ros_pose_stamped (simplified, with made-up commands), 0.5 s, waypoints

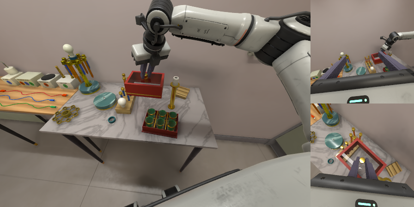R 587 -112 216, 47 9 -88, 18 -98 0, 22. L 391 246 480, 81 -53 -25, -56 -83 -1, 128. Base. Head -17 46. Camera 147 -24 477, 67 -21 -72, -30 -96 0
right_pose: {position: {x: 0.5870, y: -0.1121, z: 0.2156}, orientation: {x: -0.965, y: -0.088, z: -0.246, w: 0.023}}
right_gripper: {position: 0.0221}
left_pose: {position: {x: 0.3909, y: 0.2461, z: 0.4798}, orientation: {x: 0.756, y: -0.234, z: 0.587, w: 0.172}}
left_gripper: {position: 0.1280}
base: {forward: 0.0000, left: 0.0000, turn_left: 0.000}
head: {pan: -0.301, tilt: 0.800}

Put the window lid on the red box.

right_pose: {position: {x: 0.4811, y: -0.0731, z: 0.2061}, orientation: {x: -0.967, y: -0.067, z: -0.243, w: 0.019}}
right_gripper: {position: 0.0000}
left_pose: {position: {x: 0.3907, y: 0.2462, z: 0.4799}, orientation: {x: 0.756, y: -0.234, z: 0.587, w: 0.172}}
